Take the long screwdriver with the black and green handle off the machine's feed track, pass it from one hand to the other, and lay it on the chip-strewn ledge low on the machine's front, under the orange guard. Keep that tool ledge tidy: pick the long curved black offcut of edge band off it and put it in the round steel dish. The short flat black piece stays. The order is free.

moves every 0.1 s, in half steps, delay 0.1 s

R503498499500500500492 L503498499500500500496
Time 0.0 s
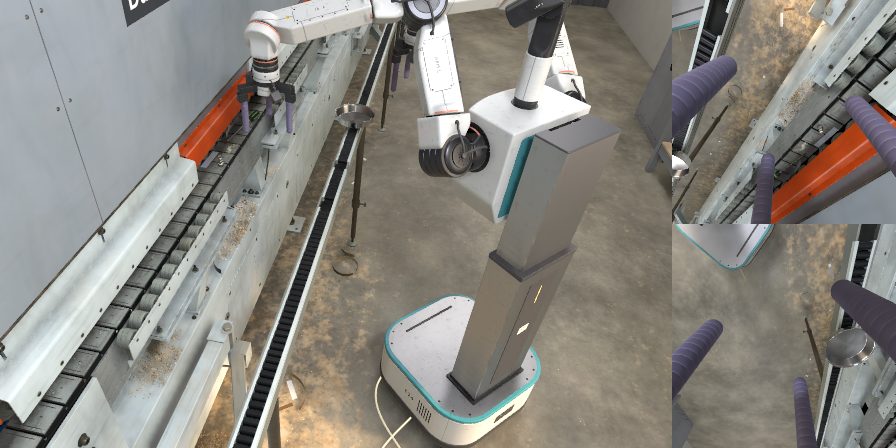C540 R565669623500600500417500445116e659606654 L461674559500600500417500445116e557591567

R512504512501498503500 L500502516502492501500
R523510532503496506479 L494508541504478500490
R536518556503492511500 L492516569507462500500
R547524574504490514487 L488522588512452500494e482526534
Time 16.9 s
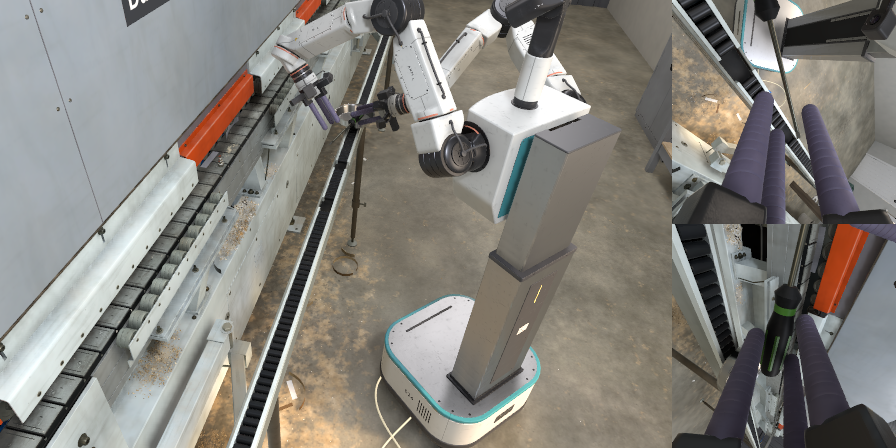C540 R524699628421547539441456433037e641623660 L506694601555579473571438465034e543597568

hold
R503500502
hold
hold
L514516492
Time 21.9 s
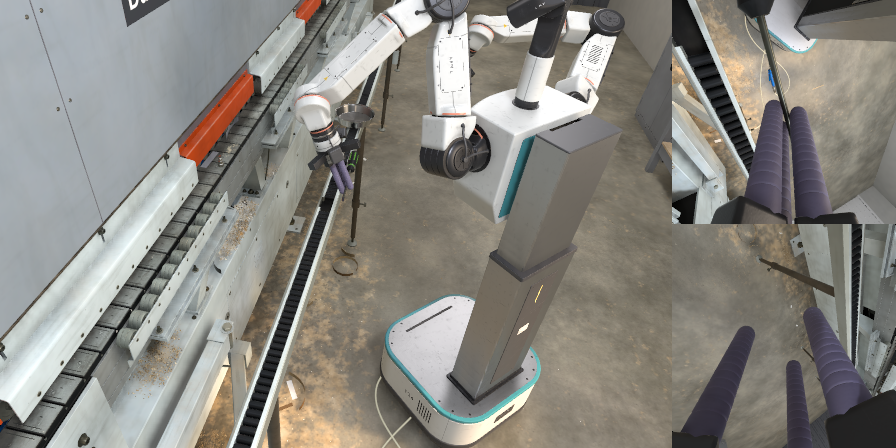C540 R605692687468588536406474478056e723632662 L516700521537592491592462488011e566584557

R516498516 L509490398500488512500e476512521
L512488398500488512500e469512514
R499498497501500498500 L514488397499488513500e465508500
L515488395499488513500e459504487
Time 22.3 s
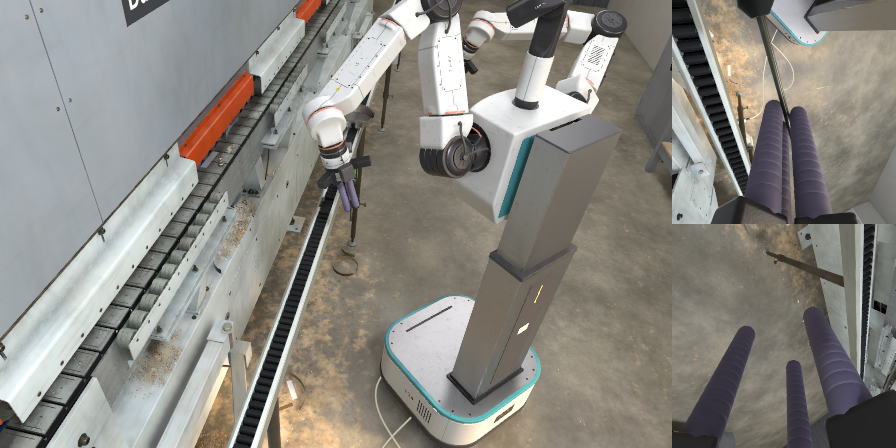C540 R608692690471589535405477481056e724633661 L518698499529596496596471497011e561586560

L517488396500486512500e454500475
R501498498 L517486396498486511500e462496459
L516486398498486511500e455500457
L516486398500486512500e445506460
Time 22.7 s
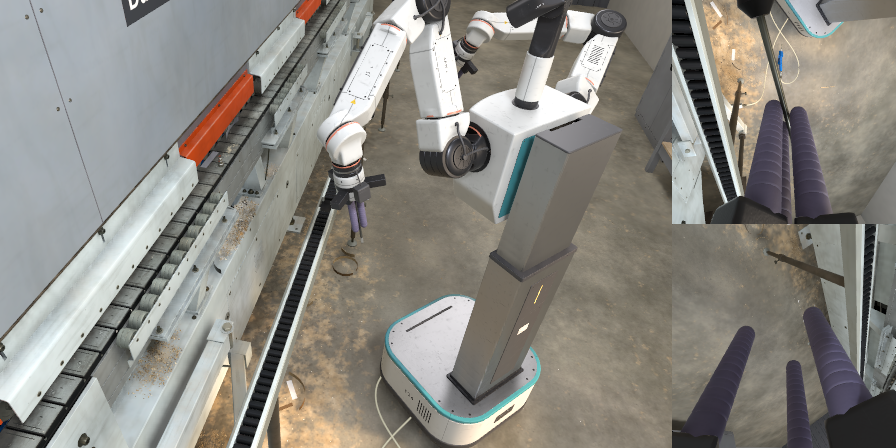C540 R608692690472589535405477481056e724633661 L522696477520598499598480507011e553586553

L516486398500488512500e448506451
L515488409500490512500e459502448
L512490428499490509500e463506460
R503498499 L508492451499494506500e471508478
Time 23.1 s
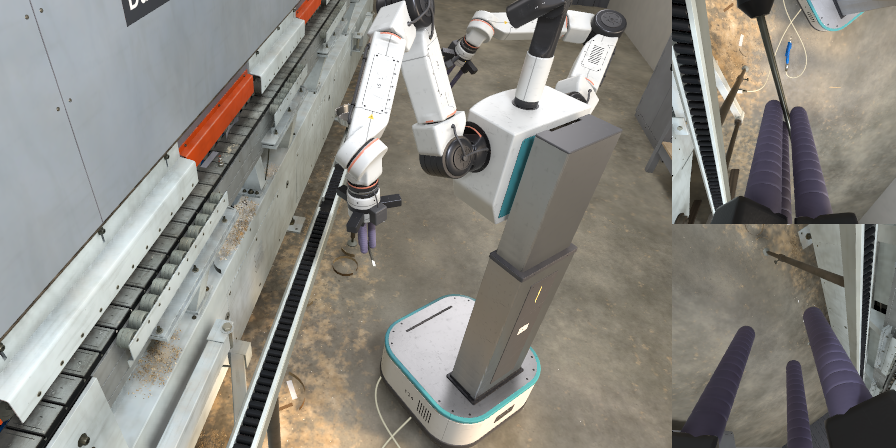C540 R608692690472589535405477481056e724633661 L525694457511599502598489516011e543586541

L503494479
hold
hold
hold
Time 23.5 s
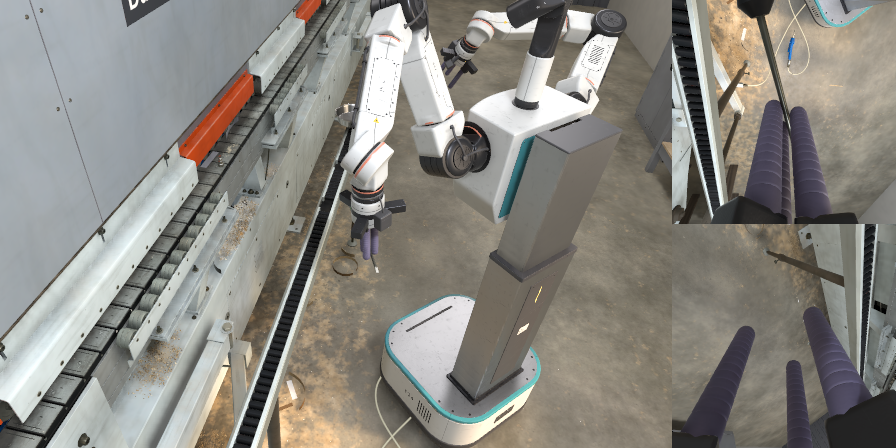C540 R608692691472589535405477481056e724632661 L525693453509600501598490517011e539587538

hold
hold
R500496496 L499500497
L499500497
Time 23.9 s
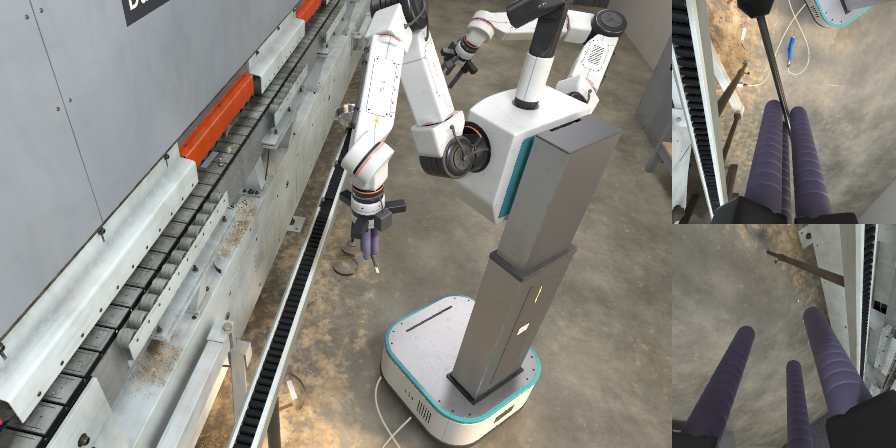C540 R608692690472589535405477481056e724632661 L525693453509600501598490518011e539587538

hold
hold
L501498498
R501502498 L501502498
R501508498e499510502 L501510498e500510500
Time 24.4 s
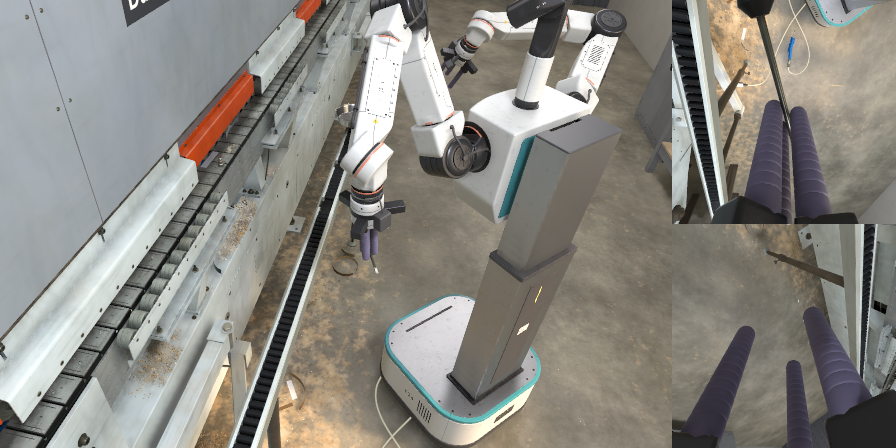C540 R608692690472589535405477481056e724632661 L525693453509600501598490518011e539587538

R501516498e500520500 L501516498e501520503
R503524499e500526500 L503522499e501528503
R503530499e500532500 L503528499e502532501
R501536498e499538502 L503536499e500538500
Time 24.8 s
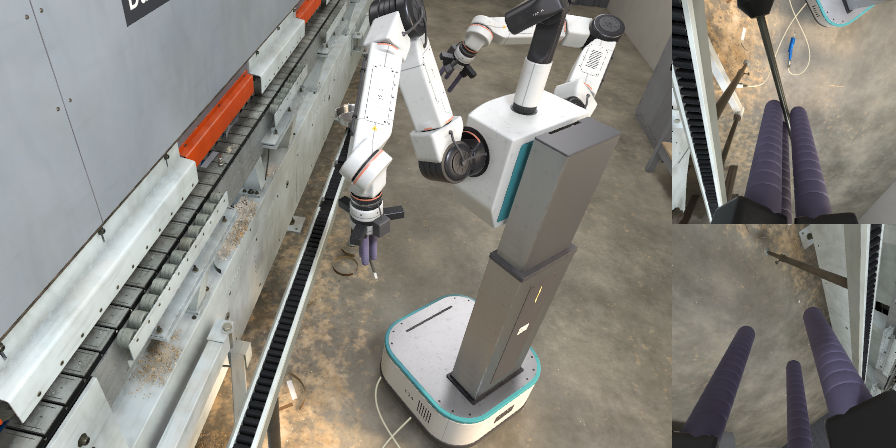C540 R608696690472589535405477481056e724636661 L525698453509600501598490518011e539591538

R501542498e499542502 L501544498e498540499
R501548498e499542502 L501550498e498540496
R501546498e499542502 L501546498e499540497
R503542499e499542502 L501540498e500540500
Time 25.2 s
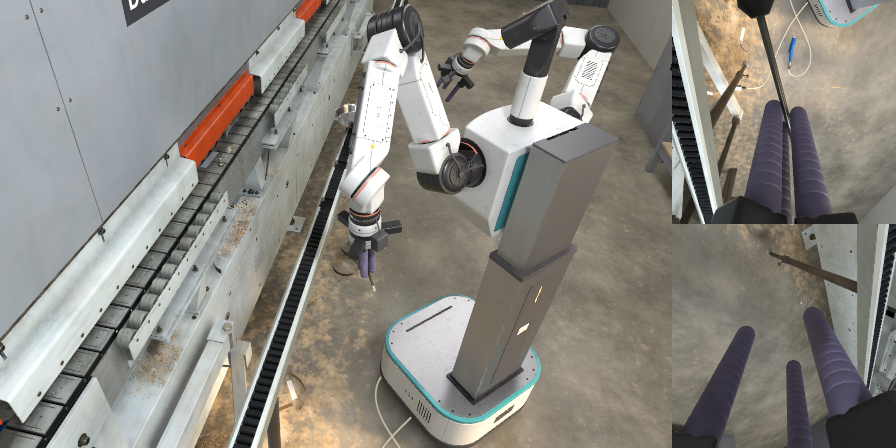C540 R608707690472589535405477481056e724645661 L525708453510600502598490518011e538599537

R503538499e500540500 L501538498e500540500
R503538499e500538500 L503538499e502540501
R501538498e498540499 L503538499e502540501
R501538498e499540502 L501540498e499542502
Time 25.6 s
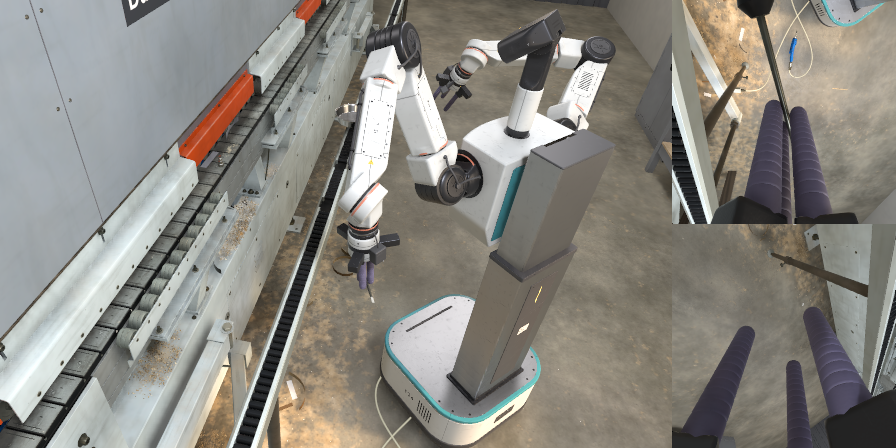C540 R608716690472589535405477481056e724654661 L525717453510600501598490518011e538608537

R501538498e499540502 L501538498e499542502
R501538498e500540500 L501538498e502540501
R503542499e499542502 L501540498e502540501
R503540499e500542500 L503540499e500540500
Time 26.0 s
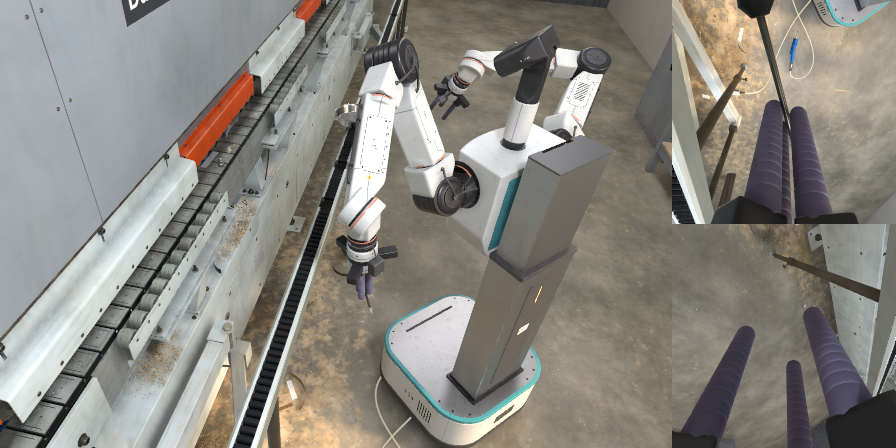C540 R608725690472589535405477481056e724663661 L525726453509600501598490518011e538617537

R501536498e500540500 L502538501e501540503
R501536498e498540499 L500536500e501540503
R501540498e499540502 L501540498e500540500
R501540498e499540502 L501540498e501540498
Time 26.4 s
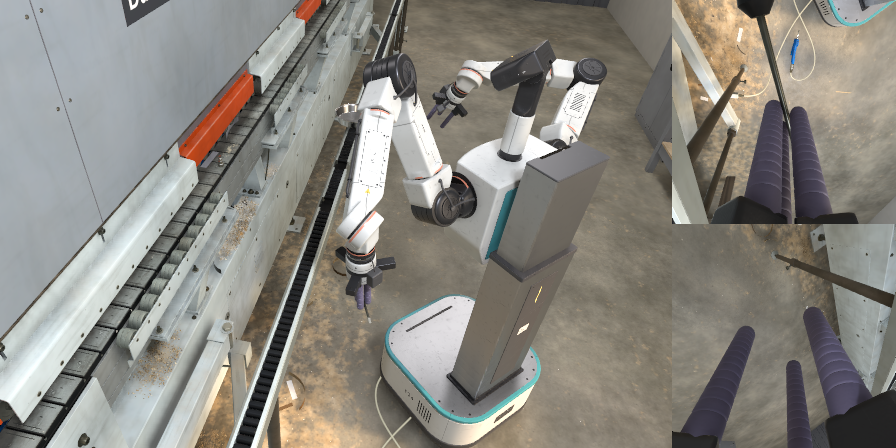C540 R608734690472589535405477481056e724672661 L525735453509600501598490517011e538626537

R501538498e500540500 L503538499e502540501
R503536499e500540500 L503536499e501540503
R503536499e500538500 L501536498e502540501
R501538498e500540500 L501540498e500540500
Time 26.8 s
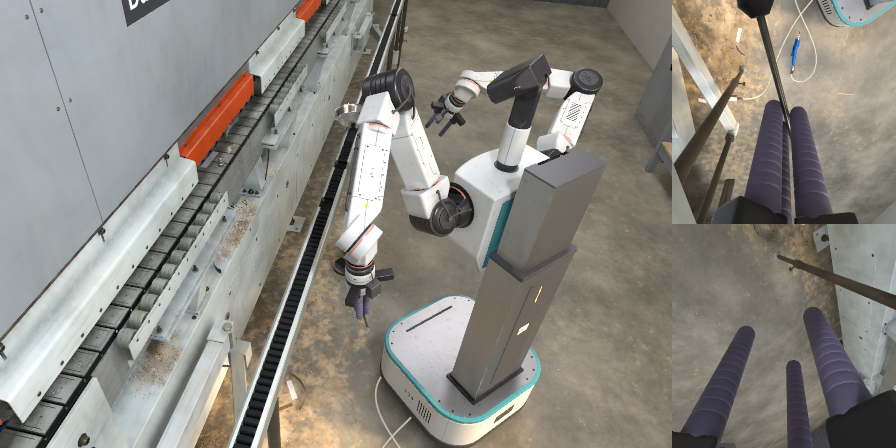C540 R608743690472589535405477481056e724681661 L525744453509600501598490518011e538635537

R501542498e499542502 L501542498e500540500
R501540498e499540502 L501540498e500540500
R501538498e500540500 L502538501e500540500
R503534499e500538500 L502536501e501540503
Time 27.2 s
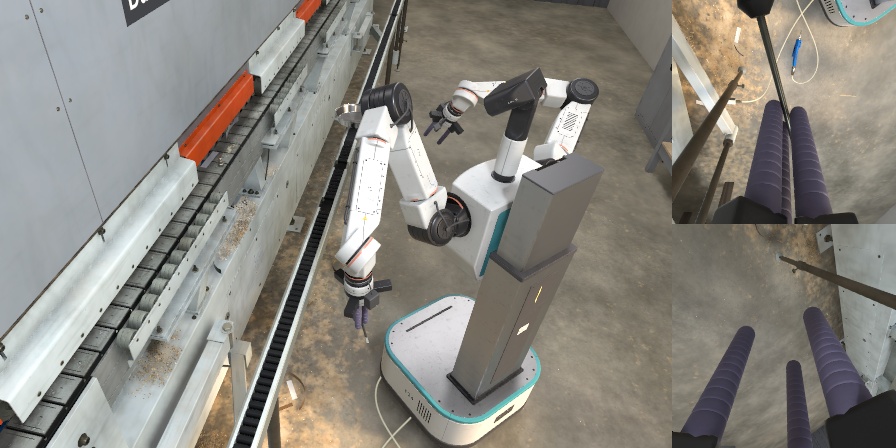C540 R608752690472589535405477481056e724690661 L525753453510600501598490518011e538644537

R503536499e500538500 L501536498e502540501
R501540498e499540502 L501540498e501540498
R501540498e499540502 L501540498e500540500
R500538500e499540502 L501538498e500540500
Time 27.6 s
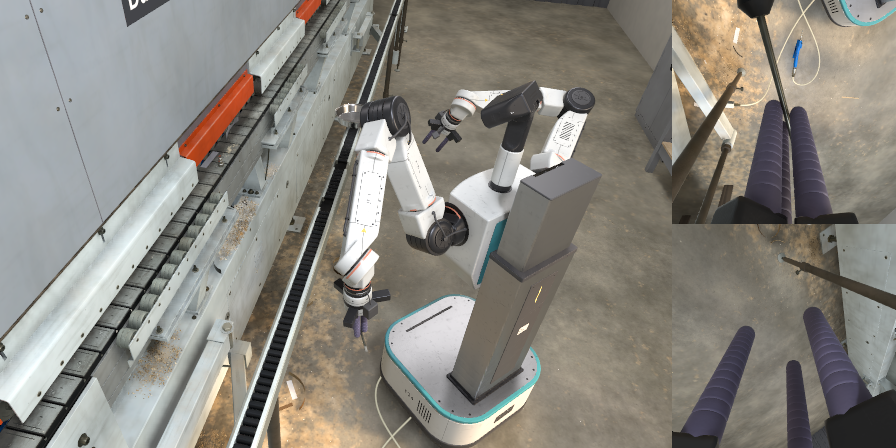C540 R608761690472589535405477481056e724699661 L525762453510600502598490518011e538653537

R500538500e499540502 L503538499e502540501
R501538498e500540500 L503538499e502540501
R503538499e500540500 L500538500e500540500
R503538499e500540500 L500538500e500540500
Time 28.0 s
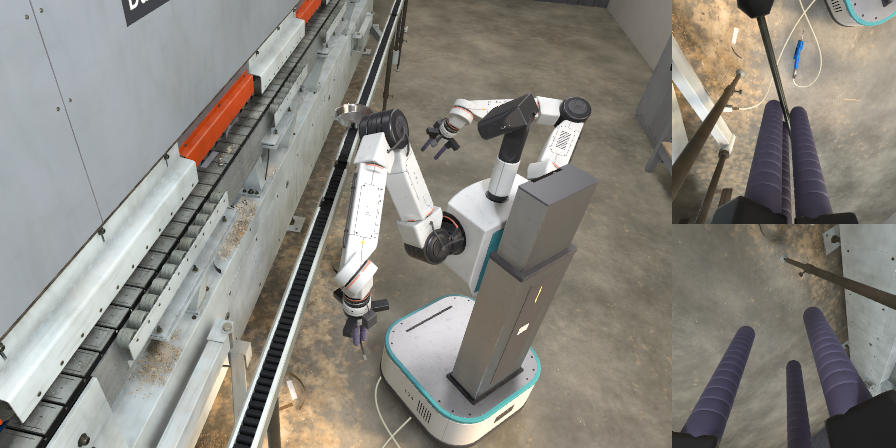C540 R608769690472589535405477481056e724708661 L525771453509600501598490518011e538662537

R501536498e500540500 L501536498e502540501
R501530498e498538499 L501530498e504540505
R501522498e498532499 L501522498e504534505
R500514500e498520499 L503516499e501522503
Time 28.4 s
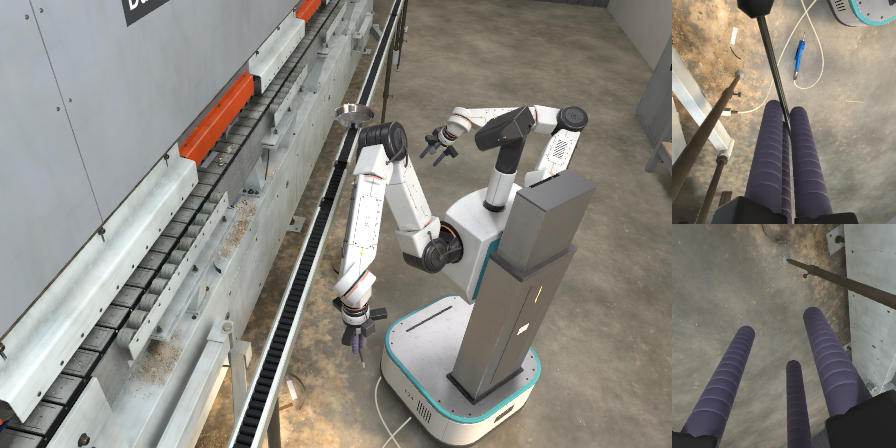C540 R608777690472589535405477481056e724716661 L525778453509600501598490517011e538671537

R500508500e500510500 L503508499e500510500
R501502498
L500500500
hold
hold
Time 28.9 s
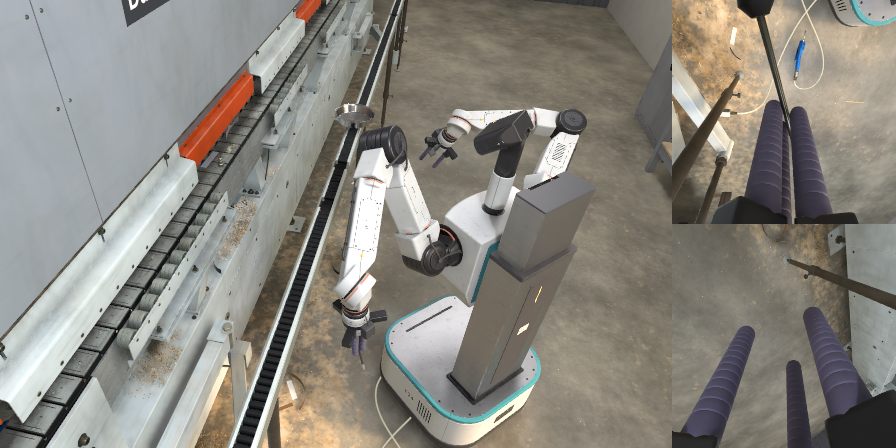C540 R608778690472589535405477481056e724719661 L525780453509600501598490518011e539674538

hold
R503500499 L503502499
R503504499 L503506499
R501512498e499514502 L501512498e500514500
R500520500e497522501 L500518500e502524501
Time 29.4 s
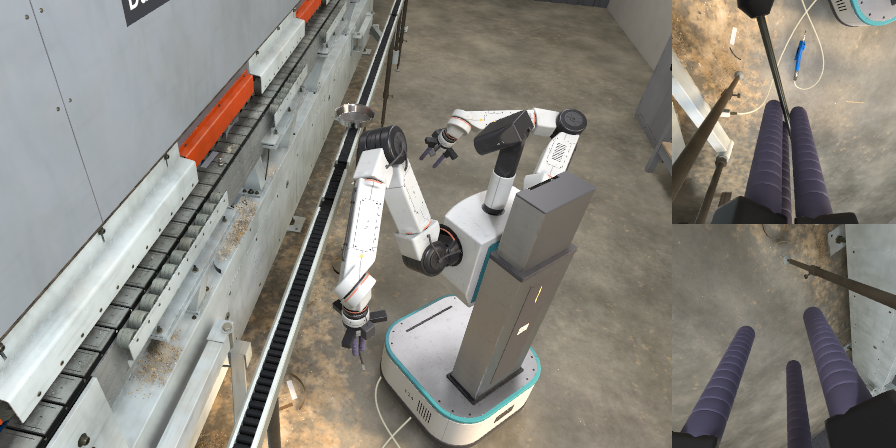C540 R608779690472589535405477481056e724719661 L525781453509600501598490518011e538674538

R500526500e498528499 L500526500e502530501
R501530498e500534500 L501532498e500534500
R501538498e500540500 L501538498e500540500
R501544498e499544502 L501544498e500542500
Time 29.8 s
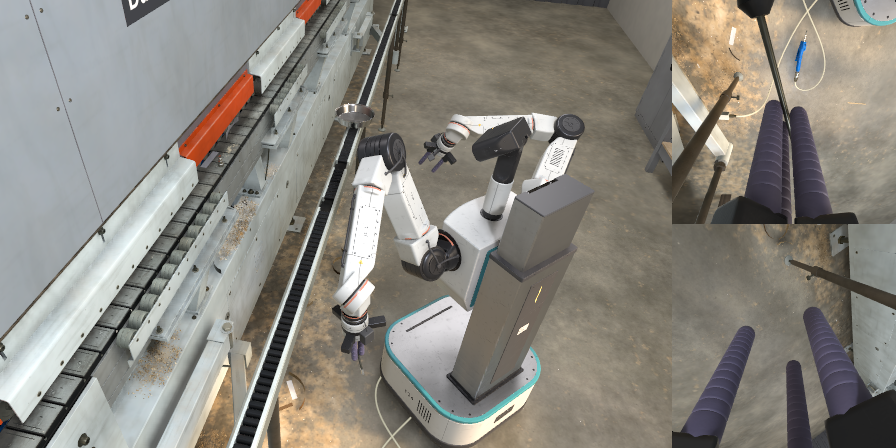C540 R608785690472589535405477481056e724726661 L525787453510600501598490517011e539680538

R501550498e499546502 L502550501e498542496
R503548499e499544502 L502548501e498540496
R502544501e499540502 L501544498e499540497
R500540500e499540502 L501540498e500540500
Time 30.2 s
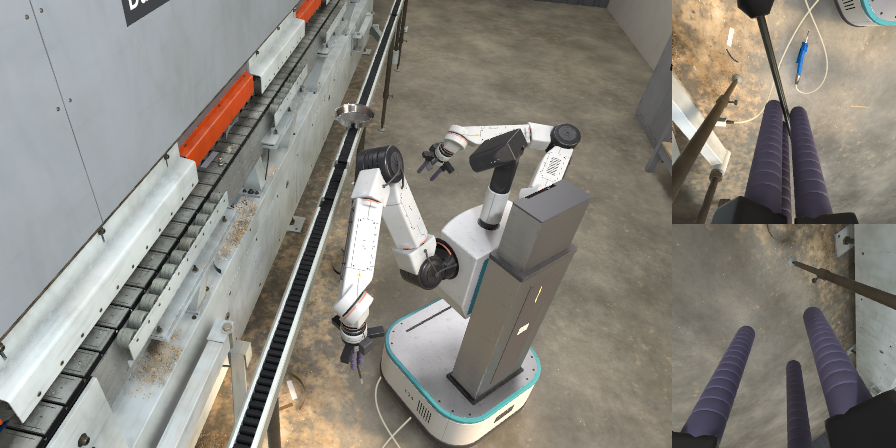C540 R608796690472589535405477481056e724735661 L525797453510600502598490518011e538690537

R501538498e499540502 L500538500e500540500
R503536499e500538500 L500536500e502538501
R501538498e500538500 L501538498e500540500
R500536500e499540502 L501536498e500540500
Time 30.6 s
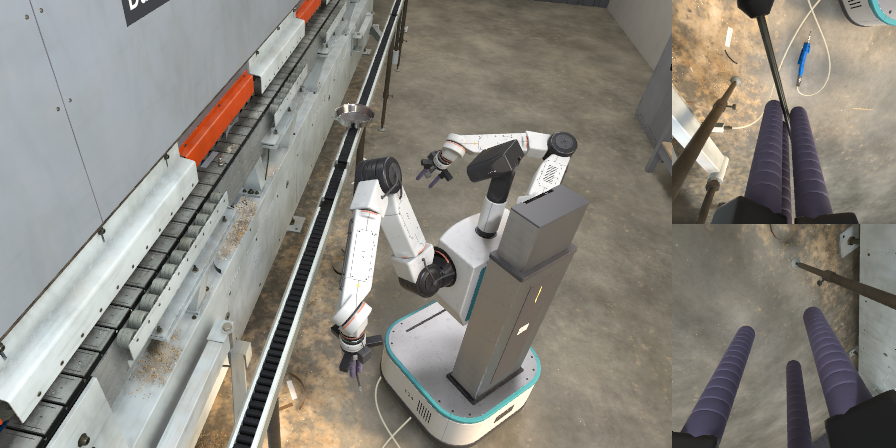C540 R608805690472589535405477481056e724744661 L525806453510600501598490518011e538698537

R500536500e499540502 L501536498e502540501
R503538499e500540500 L502538501e502540501
R501540498e500540500 L502540501e500540500
R500538500e500540500 L501538498e500540500
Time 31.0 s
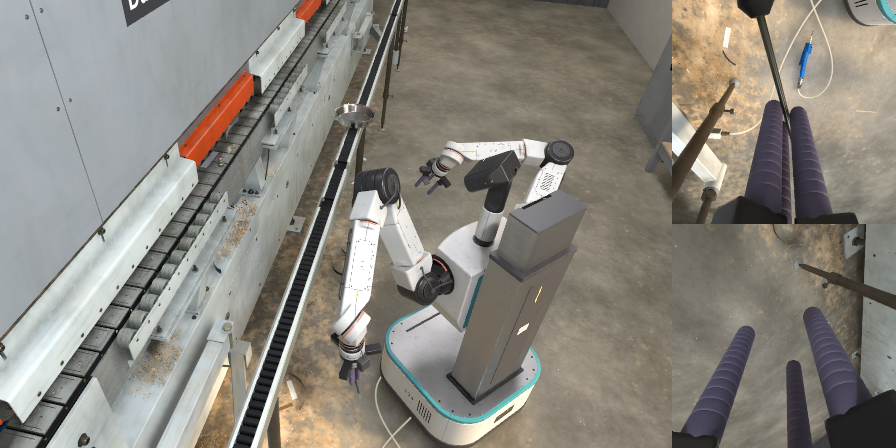C540 R608813690472589535405477481056e724753661 L525815453510600502598490518011e538707537

R500540500e499540502 L501540498e501540498
R501538498e500540500 L500540500e500540500
R501538498e500540500 L500538500e500540500
R501536498e500540500 L501536498e502540501
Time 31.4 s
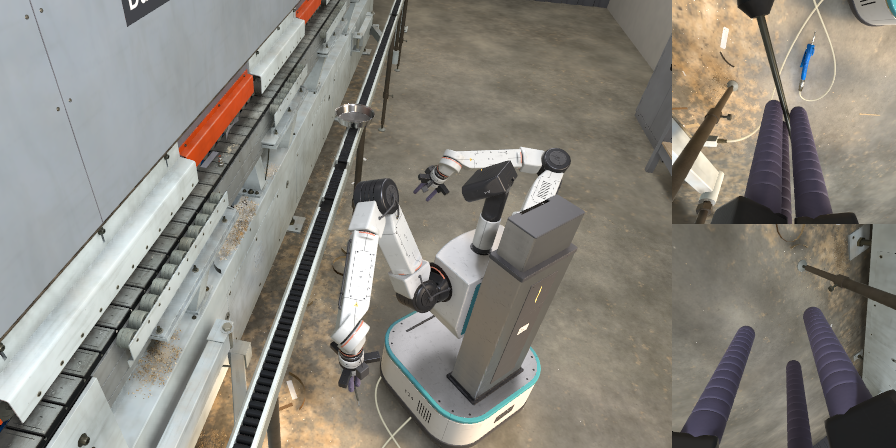C540 R608823690472589535405477481056e724762661 L525824453509600501598490518011e538716537

R503540499e500542500 L501540498e500542500
R502540501e500542500 L500540500e500542500
R500540500e499542502 L502540501e500540500
R500538500e499538502 L502538501e500538500
